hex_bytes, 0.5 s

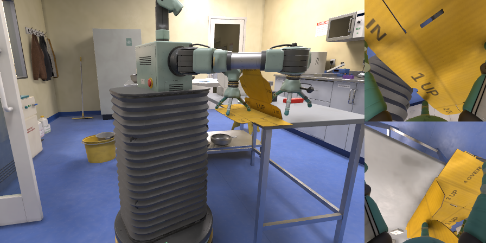R 514 215 1062, 0 99 14, -100 1 -5, 142, tips 0 -109 127, 95 55 129, -96 54 128. L 279 273 1251, -4 100 -2, 99 4 16, 142, tips 0 110 126, 96 -55 128, -95 -55 128. Base. Camera 1071, 0 25 97, 100 1 0

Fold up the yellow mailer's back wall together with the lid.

8944208F77CA78991900080080080080080080080880F7FC7FC8067FE800800800000800800800800800800800800800800800800
